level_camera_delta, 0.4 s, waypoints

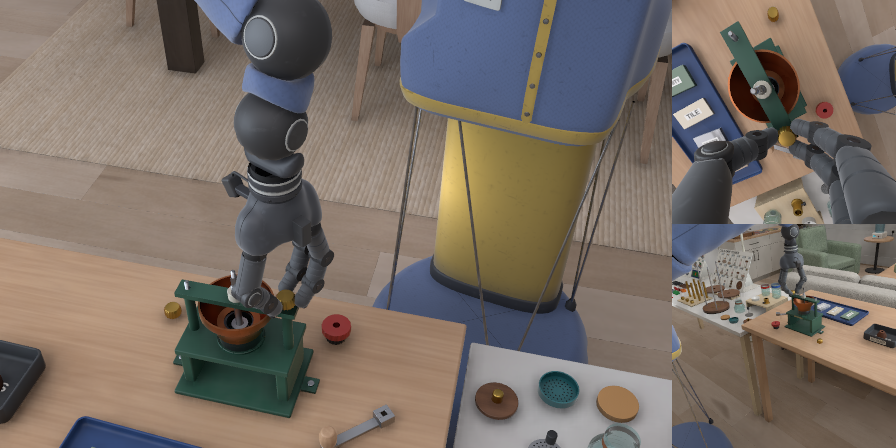R -70 743 692, 0 100 0, 71 0 71, 13, tips 0 -18 176, 15 18 178, -15 18 177. Camera 925, 0 67 74, 100 0 0

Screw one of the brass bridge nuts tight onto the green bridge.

R499499503500589500487t500510496i500493498m500493498
